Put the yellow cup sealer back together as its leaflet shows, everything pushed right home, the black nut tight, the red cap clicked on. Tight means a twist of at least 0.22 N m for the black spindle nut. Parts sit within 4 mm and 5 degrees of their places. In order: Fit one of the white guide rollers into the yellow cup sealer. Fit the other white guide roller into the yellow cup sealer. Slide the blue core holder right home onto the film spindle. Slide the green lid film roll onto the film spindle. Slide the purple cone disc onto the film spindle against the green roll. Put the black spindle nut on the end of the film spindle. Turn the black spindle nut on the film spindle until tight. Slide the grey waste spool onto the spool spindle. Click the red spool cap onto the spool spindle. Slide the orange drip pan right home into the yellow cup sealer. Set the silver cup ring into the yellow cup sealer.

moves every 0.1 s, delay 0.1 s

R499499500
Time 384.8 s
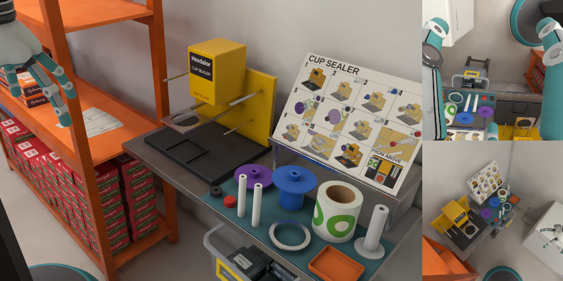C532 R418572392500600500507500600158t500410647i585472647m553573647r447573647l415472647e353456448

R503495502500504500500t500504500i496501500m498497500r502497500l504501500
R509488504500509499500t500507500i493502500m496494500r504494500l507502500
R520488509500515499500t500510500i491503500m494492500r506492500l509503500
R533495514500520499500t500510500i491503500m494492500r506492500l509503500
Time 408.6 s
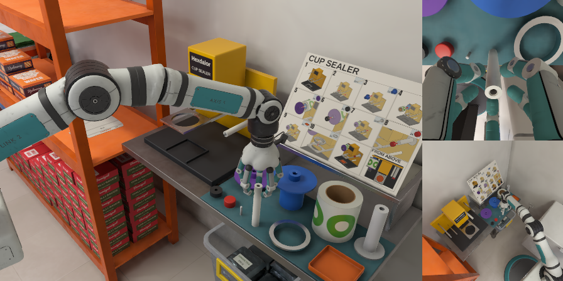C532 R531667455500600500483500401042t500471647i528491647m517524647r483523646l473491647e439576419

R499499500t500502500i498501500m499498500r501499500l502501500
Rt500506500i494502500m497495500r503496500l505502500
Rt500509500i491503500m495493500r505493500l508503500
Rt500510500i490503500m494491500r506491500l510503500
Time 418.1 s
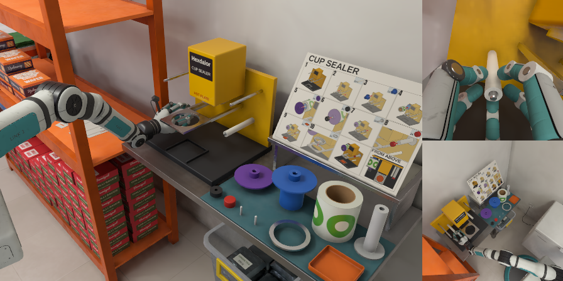C532 R472675584572497569559556441034t500475646i524493647m515520647r485520647l478493647e398608471

hold
R499498498
hold
hold
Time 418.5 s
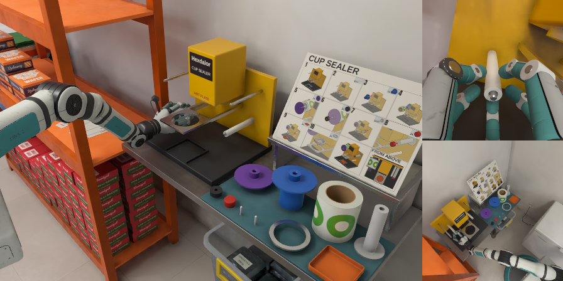C532 R472675584572497569559556441036t500474646i525492647m515521647r485521646l475492647e398608471

hold
R491498491
R482498481499500500500
R474498474496499502500
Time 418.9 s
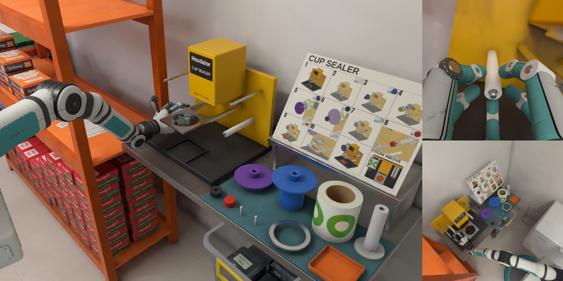C532 R471676583572497570559556441036t500474646i525492647m515521647r485521646l475492647e397606471

R469499470492498503500t500498500i502499500m501502500r499502500l498499500
R464502467489496505500t500495500i505498500m503505500r496505500l495498500
R462506464486495506500t500492500i508497500m505507500r495507500l492497500
R464508461485495506500
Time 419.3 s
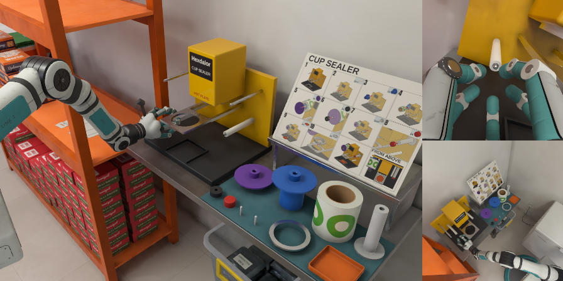C532 R457676570569508572559552438040t500472646i527491647m516523647r484523646l474491647e393588469

R468510458485495507500
R477511454486497507500
R486509450487498506500
R496506447488500506500
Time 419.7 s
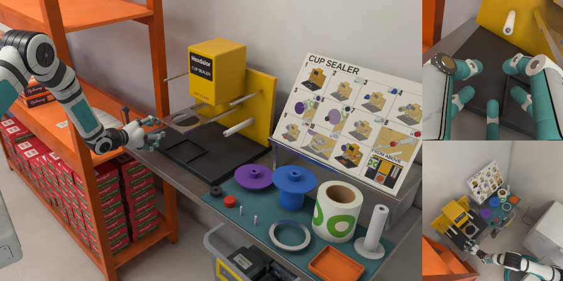C532 R444682552562531572558543431053t500465646i533489647m520528647r480528646l467489647e390571464

R505503446489502507500
R512501447490503507500
R517498448491504506500
R520496449492505506500
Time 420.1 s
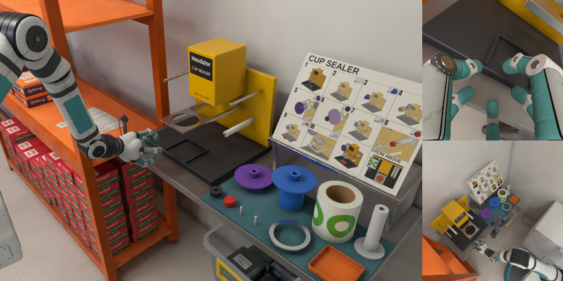C532 R445684529560548565554536424053t500465646i533489647m520528647r480528646l467489647e393559455

R522494450493506506500
R524493451493507506500
R526492452494507507500
R527492453495508507500
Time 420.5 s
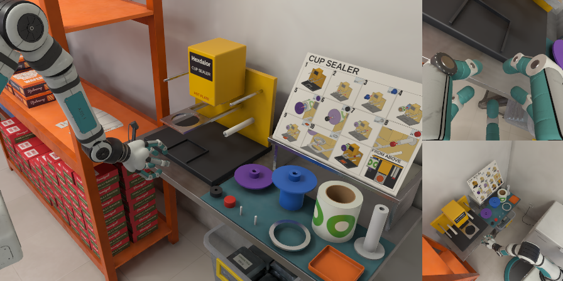C532 R455682507560560554544532416053t500465646i533489647m520528647r480528646l467489647e398549443

R528491454495508506500
R528490455496508506500
R529490455496508506500
R530489455496508507500
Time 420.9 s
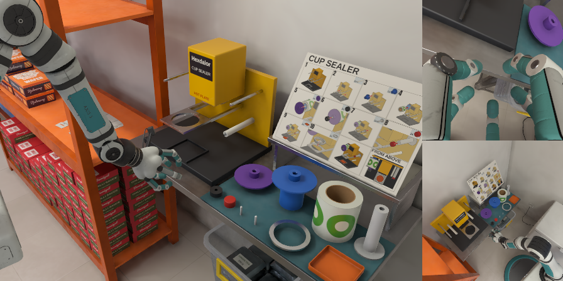C532 R467679487559569542531530410053t500465646i533489647m520528647r480528646l467489647e402542430

R530489455496508507500
R530489455496508507500
R529489456496508507500
R530488456496507508500
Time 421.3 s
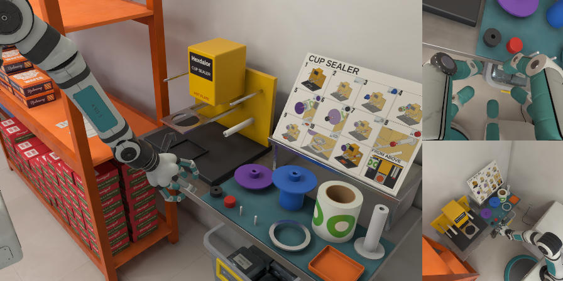C532 R480675467555577531517527405053t500465646i533489647m520528647r480528646l467489647e405538418

R530488456496507509500
R530488455496507509500
R530489454496506510500
R531489452495506512500
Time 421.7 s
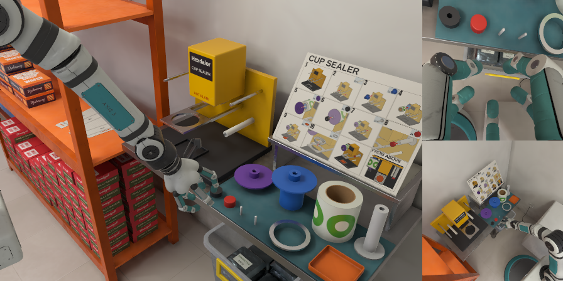C532 R493670448547586522504523403053t500465646i533489647m520528647r480528646l467489647e407536409

R531489453494505513500
R530489454494505514500
R528489454494505515500
R526489456494504517500
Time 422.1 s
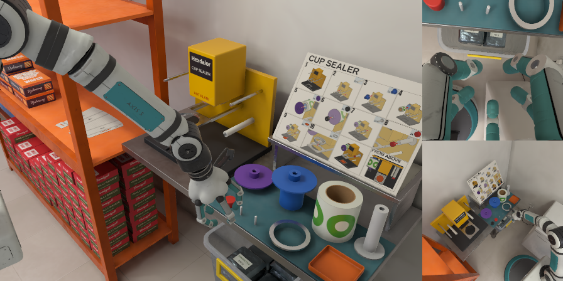C532 R507666428530595511492514401053t500465646i533489647m520528647r480528646l467489647e414539402

R524491458494504518500
R518494465495503515500
R511496474496502512500
R505497487497501507500
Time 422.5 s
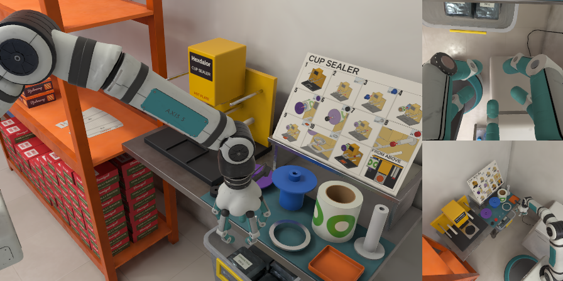C532 R517662409506600503484503401053t500465646i533489647m520528647r480528646l467489647e425548397

R501498496
hold
hold
hold
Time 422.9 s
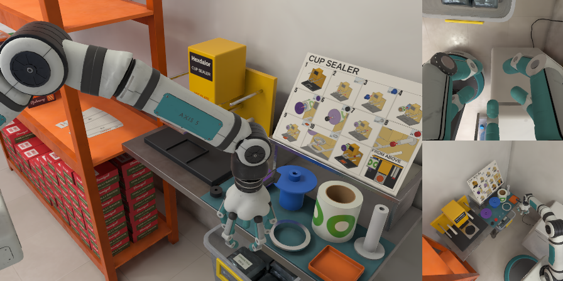C532 R518662406500600500483500401053t500465646i533489647m520528647r480528646l467489647e429551396

hold
R499500501
R499500502
hold
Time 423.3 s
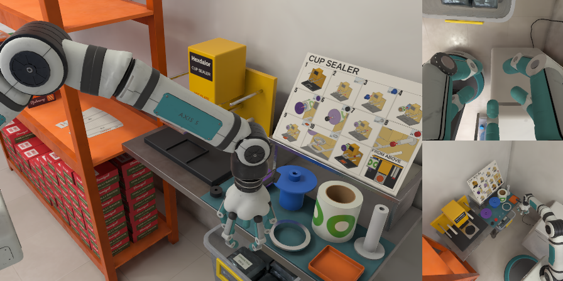C532 R518662406500600500483500401053t500465646i533489647m520528647r480528646l467489647e429551396

hold
hold
hold
hold
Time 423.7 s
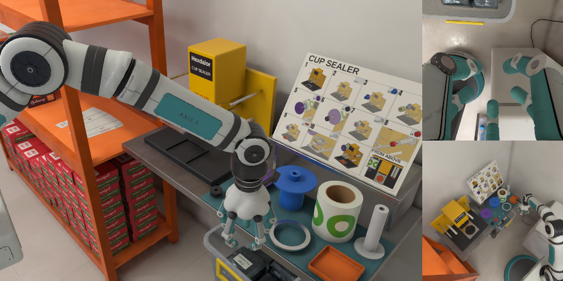C532 R518662406500600500483500401053t500465646i533489647m520528647r480528646l467489647e429551396

hold
B503502500
B509504500
B517507500
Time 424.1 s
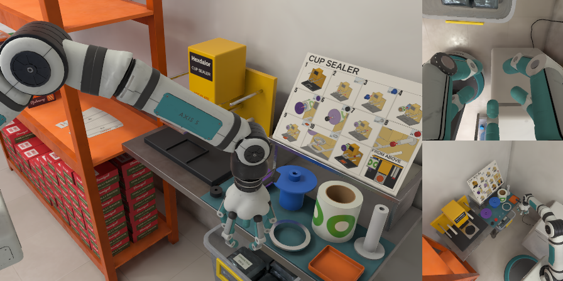C532 R518662407500600500483500401053t500465646i533489647m520528647r480528646l467489647e429551397

B524510500
B530513500
B535515501
B540517501
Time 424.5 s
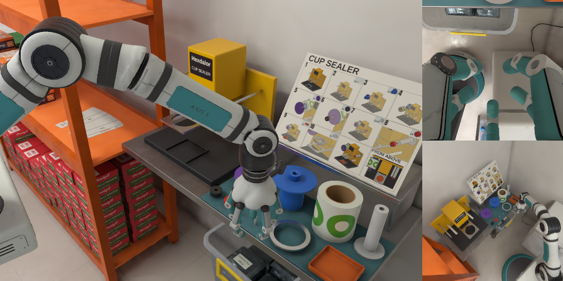C532 R524662416500600500483500401053t500465646i533489647m520528647r480528646l467489647e434551406

B544519500
R499499500 B546521500
B548521500
B550521500
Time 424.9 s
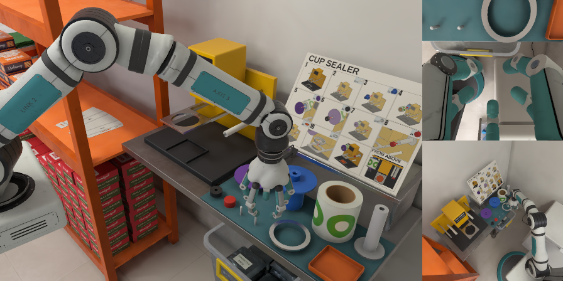C532 R534662434500600500484500401053t500465646i533489647m520528647r480528646l467489647e445551424

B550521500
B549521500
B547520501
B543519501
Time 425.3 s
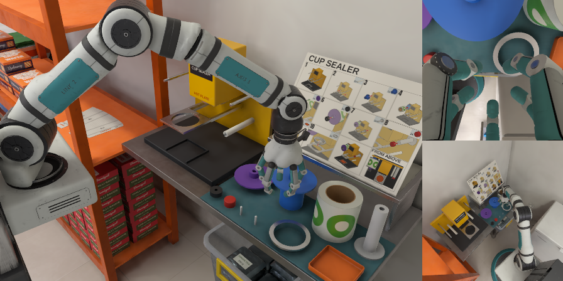C532 R546662455500600500484500401053t500465646i533489647m520528647r480528646l467489647e457551445

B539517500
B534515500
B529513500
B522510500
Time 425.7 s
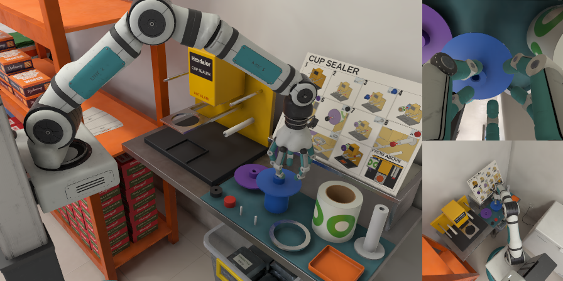C532 R556662472500600500484500401053t500465646i533489647m520528647r480528646l467489647e466551461

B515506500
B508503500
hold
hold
